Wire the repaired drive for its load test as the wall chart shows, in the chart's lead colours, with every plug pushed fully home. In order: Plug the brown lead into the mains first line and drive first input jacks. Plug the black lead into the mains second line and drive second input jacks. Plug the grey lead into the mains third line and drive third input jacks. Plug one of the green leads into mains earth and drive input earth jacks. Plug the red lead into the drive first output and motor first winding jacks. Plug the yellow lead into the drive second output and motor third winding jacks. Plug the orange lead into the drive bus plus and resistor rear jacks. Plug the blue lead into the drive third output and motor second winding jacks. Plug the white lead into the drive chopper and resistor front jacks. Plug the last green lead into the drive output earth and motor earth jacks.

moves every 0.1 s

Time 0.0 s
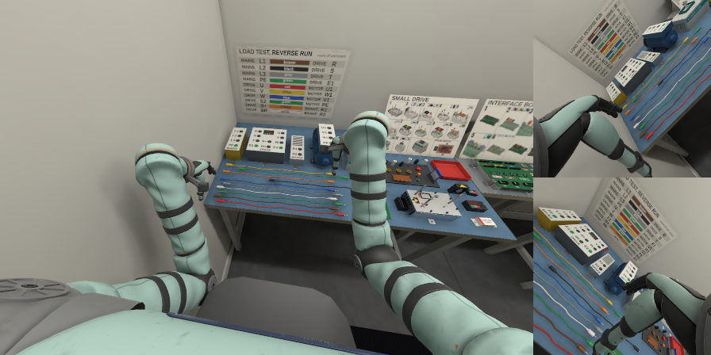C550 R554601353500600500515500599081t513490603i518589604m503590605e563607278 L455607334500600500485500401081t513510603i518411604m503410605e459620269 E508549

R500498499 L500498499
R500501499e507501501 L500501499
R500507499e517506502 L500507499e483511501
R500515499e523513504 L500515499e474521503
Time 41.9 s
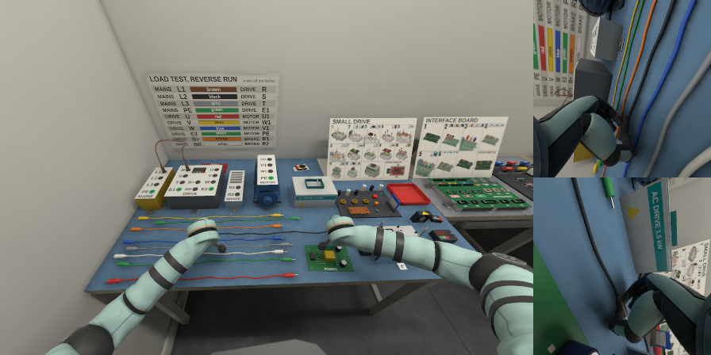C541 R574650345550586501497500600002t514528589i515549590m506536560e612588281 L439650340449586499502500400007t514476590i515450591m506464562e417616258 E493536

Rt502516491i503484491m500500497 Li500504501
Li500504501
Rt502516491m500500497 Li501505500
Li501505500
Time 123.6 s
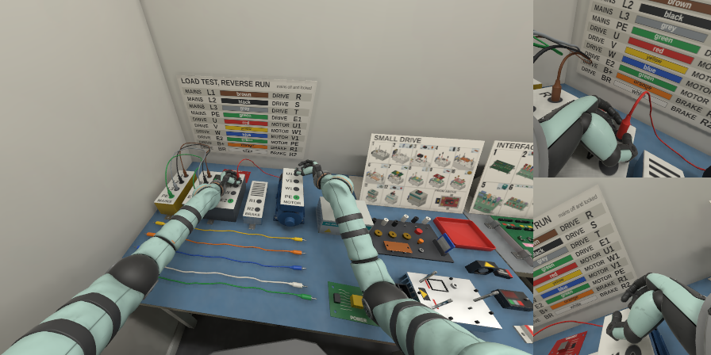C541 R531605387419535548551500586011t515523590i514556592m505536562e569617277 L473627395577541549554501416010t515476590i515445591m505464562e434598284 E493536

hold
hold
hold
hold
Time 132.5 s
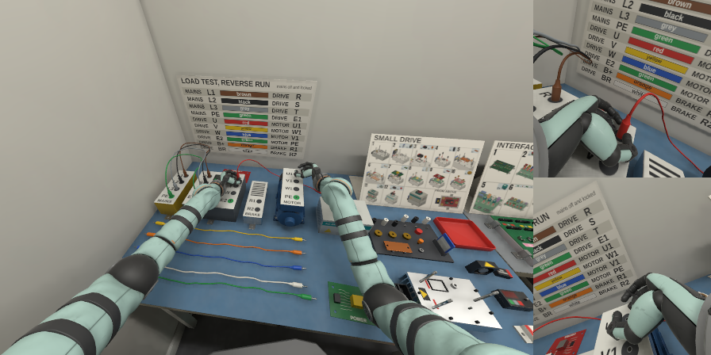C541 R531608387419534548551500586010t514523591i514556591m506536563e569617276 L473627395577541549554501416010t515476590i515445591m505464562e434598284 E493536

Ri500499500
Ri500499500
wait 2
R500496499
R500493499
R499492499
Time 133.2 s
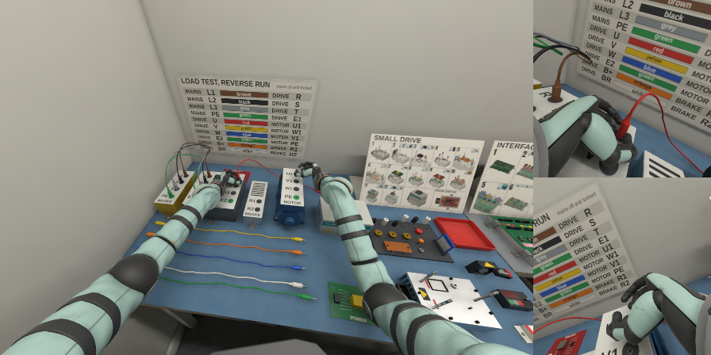C541 R531607387419534548551500586011t514523590i514555591m506536563e569617277 L473627395577541549554501416010t515476590i515445591m505464562e434598284 E493536

R499493499
R500495499
hold
hold
hold
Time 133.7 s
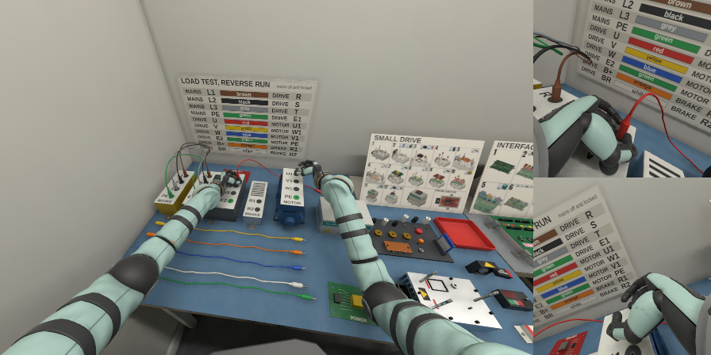C541 R531606387419534548551500586011t514523590i514555591m506536563e569617277 L473627395577541549554501416010t515476590i515445591m505464562e434598284 E493536

R499499499t500502500
Rt501504499i501496499m500500499
R499500499t500502500i500498500m499500500
Rt500504500i500495500
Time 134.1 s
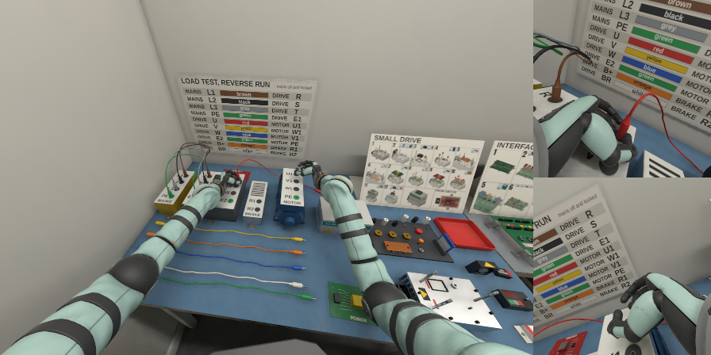C541 R531606387419534548551500586007t515525590i515553591m505536562e569617277 L473627395577541549554501416010t515476590i515445591m505464562e434598284 E493536

Ri500496501
Ri500495500
Rt500502500i500495500
Rt500502500i501495500
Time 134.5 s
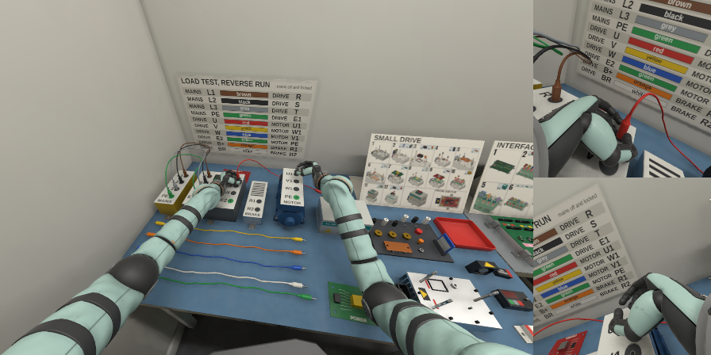C541 R531606387419534548551500586002t514528590i515548592m505536562e569617277 L473627395577541549554501416010t515476590i515445591m505464562e434598284 E493536

Rt500503500i501495500
Rt500503500i501495499
Rt500504500i500496499
Rt500504500
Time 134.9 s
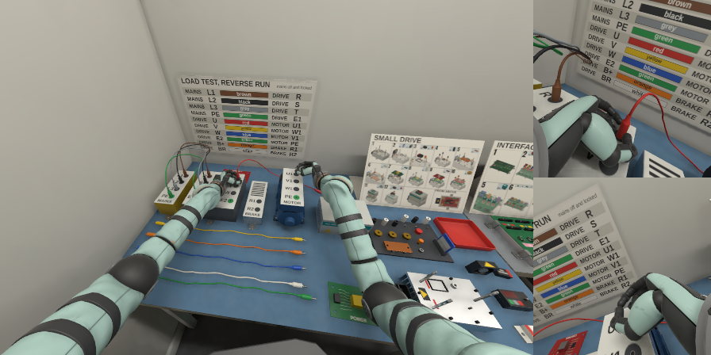C541 R531606387419534548551500586000t514531590i516543591m505536562e569617277 L473627395577541549554501416010t515476590i515445591m505464562e434598284 E493536

R500499498t500504500
R500500498t500504500
R500500499t500501499i500498499
R500500499t501503498i501496498m501500497
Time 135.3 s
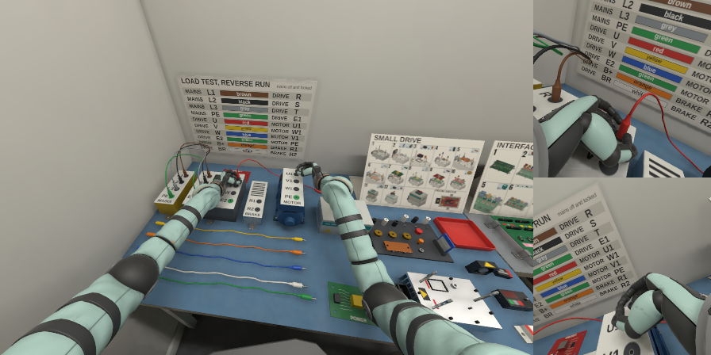C541 R531607387419534548551500586000t514534591i516544592m505536562e569617277 L473627395577541549554501416010t515476590i515445591m505464562e434598284 E493536

R500501499t501502498i501497498
R500503499
R500504500m500500498
R500505500
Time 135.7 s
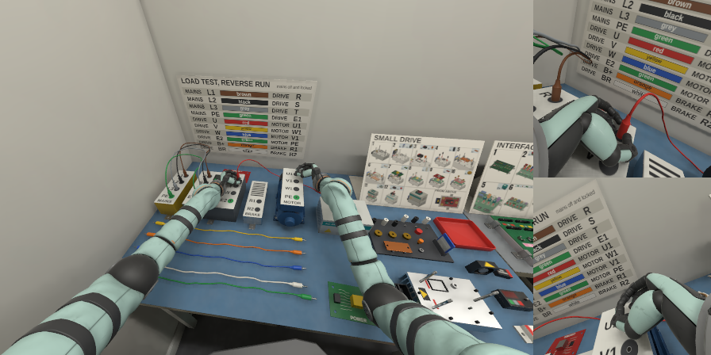C541 R531609387419534548551500586000t515534590i517543591m506536559e569617277 L473627395577541549554501416010t515476590i515445591m505464562e434598284 E493536

R500505500m500501498
R500505500
R500503500
hold
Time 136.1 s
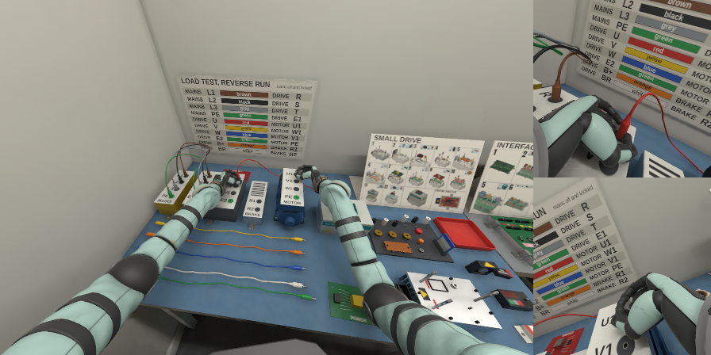C541 R531611388419534548551500586000t515534590i517543591m506537557e569617276 L473627395577541549554501416010t515476590i515445591m505464562e434598284 E493536

Rt500501499i500498499
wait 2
R499492497i500499499
R499487496t500499500i500502500m500500502
R499490497t500493501i499509501m500501503
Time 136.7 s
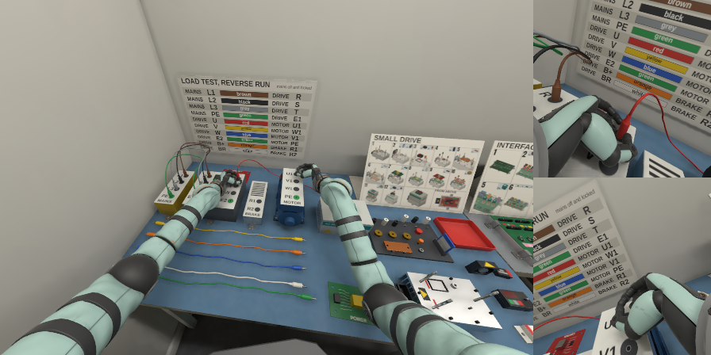C541 R531609387419534548551500586000t515533590i516544591m506537558e569617276 L473627395577541549554501416010t515476590i515445591m505464562e434598284 E493536

Rt500489502i498513501
Rt500491501m500499504
Rt500495500i499506500
hold
hold
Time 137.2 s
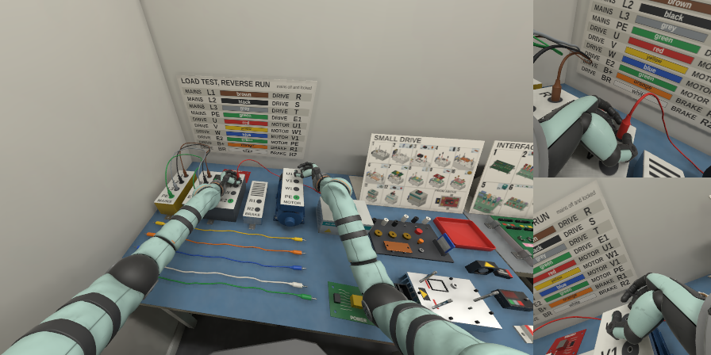C541 R531608387419534548551500586010t515523591i514556592m506536563e569617277 L473627395577541549554501416010t515476590i515445591m505464562e434598284 E493536

hold
R500496499
R500493500
R500492500
R500493500
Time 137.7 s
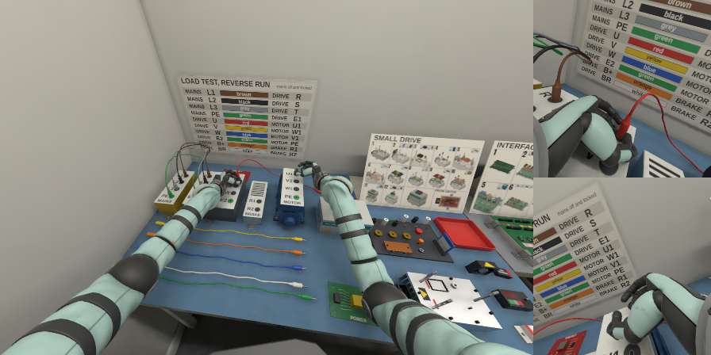C541 R531607387419534548551500586010t515523591i514556592m506536563e569617277 L473627395577541549554501416010t515476590i515445591m505464562e434598284 E493536

hold
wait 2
Rt500502499i500498499
R499499498t500507497i501494497m500500498
R499500498t500505500i501495500m500501500
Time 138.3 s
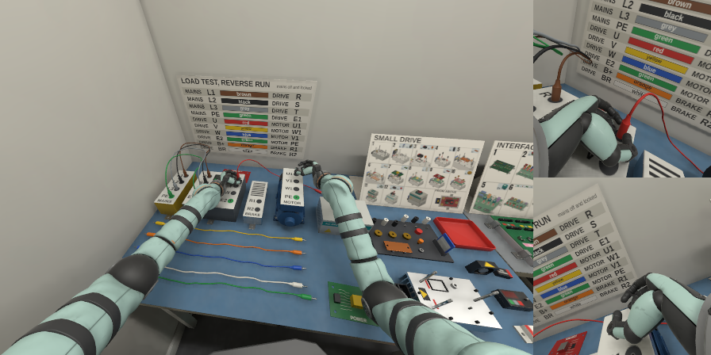C541 R531606387419534548551500586007t515525590i515554591m506536562e569617277 L473627395577541549554501416010t515476590i515445591m505464562e434598284 E493536

hold
Ri500497502
Ri500496501
Rt500501500i500495500
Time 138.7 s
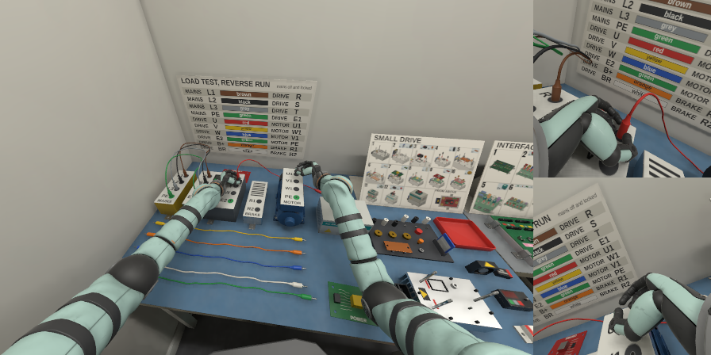C541 R531606387419534548551500586001t515529591i515548592m506537563e569617277 L473627395577541549554501416010t515476590i515445591m505464562e434598284 E493536

Rt500503500i501495500
Rt500504500i501495499
Rt500504500
Rt500504500
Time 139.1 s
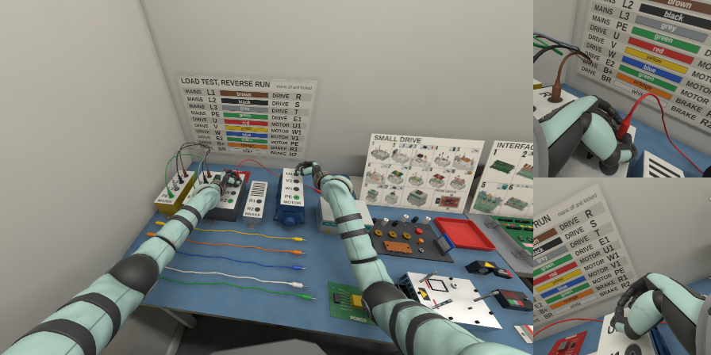C541 R531606387419534548551500586000t515532591i516543591m506537563e569617277 L473627395577541549554501416010t515476590i515445591m505464562e434598284 E493536

Rt500504500
R500499499t500504500i500499500
R500500499t500502498i500497499m500499498
R499501499m500500497
R499501499t501502498
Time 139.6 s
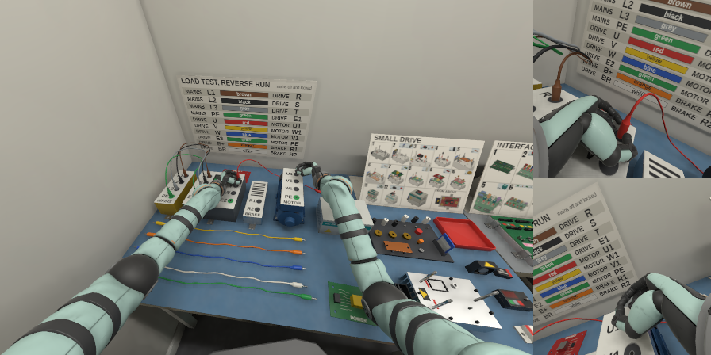C541 R531607387419534548551500586000t514534591i516543592m506537561e569617277 L473627395577541549554501416010t515476590i515445591m505464562e434598284 E493536

R500501499m500500497
R500502499
R500504500m500500498
R500505500
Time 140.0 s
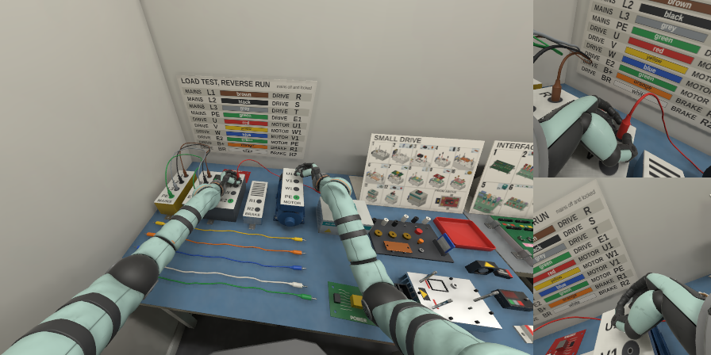C541 R531609388419534548551500586000t515533590i516542592m506537558e569617277 L473627395577541549554501416010t515476590i515445591m505464562e434598284 E493536

R500505500
R500505500
R500502499t500502499
R500500499
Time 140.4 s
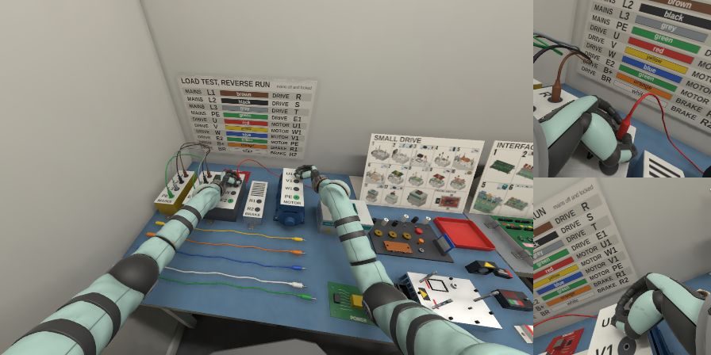C541 R531611388419534548551500586000t515533590i516542592m506537558e569617277 L473627395577541549554501416010t515476590i515445591m505464562e434598283 E493536

hold
hold
R500492497e503498503
R499487496t500501499i500500499m500500501
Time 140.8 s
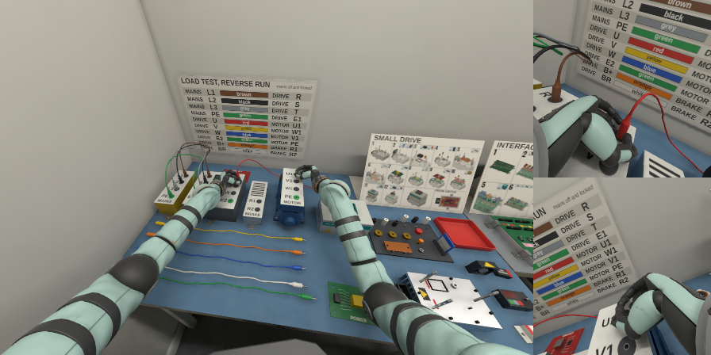C541 R531611388419535548551500586000t514533590i516542592m506537558e570617277 L473627395577541549554501416010t515476590i515445591m505464562e434598283 E493536

R499490497t500495500i499507500m499500502
Rt500489501i499514500
R500497499i498513500m500500502
Rt500493500m500500502
